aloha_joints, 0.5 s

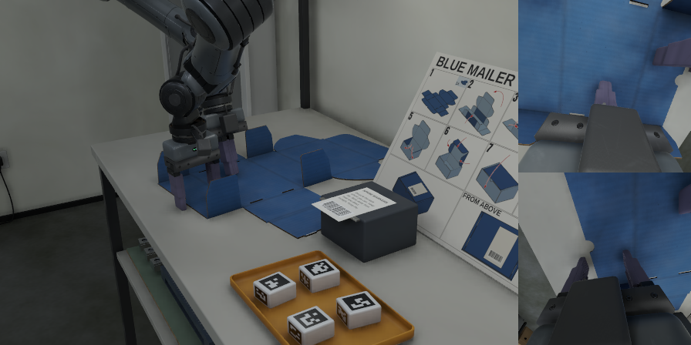R joints 32 23 -93 87 -49 -51 39, 252 -66 14, 5 1 -100, 99 11 5, 65. L joints 33 21 -79 73 -42 -29 31, 363 19 18, 3 -31 -95, -99 -11 0, 0. Torso joints 601. Base. Camera -128 -1113 511, 41 83 -38, 89 -46 -4
[0.572, 0.359, -1.384, 1.269, -0.732, -0.507, 0.533, 0.00, 0.567, 0.407, -1.622, 1.524, -0.857, -0.892, 0.673, 0.70, 0.601, 0.000, 0.000, 0.000]

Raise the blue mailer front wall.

[0.569, 0.343, -1.392, 1.227, -0.710, -0.490, 0.510, 0.00, 0.585, 0.418, -1.617, 1.544, -0.834, -0.912, 0.666, 0.69, 0.598, 0.000, 0.000, 0.000]
